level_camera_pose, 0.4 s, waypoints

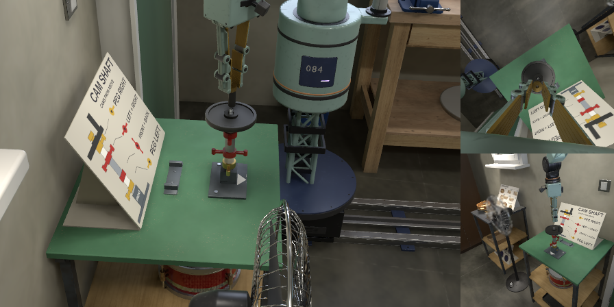R 22 669 1225, -1 100 2, -68 1 -73, 28. Camera 979, 2 59 81, 100 -3 0
R505667556499600502432501427028

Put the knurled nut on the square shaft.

R506676555500600500432500426000
